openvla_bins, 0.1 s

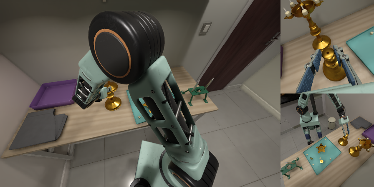R -246 -37 677, -2 -22 98, 100 -1 2, 40. Base. Camera 1504, 0 -62 -78

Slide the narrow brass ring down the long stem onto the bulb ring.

128 129 130 128 128 128 58 128 128 128
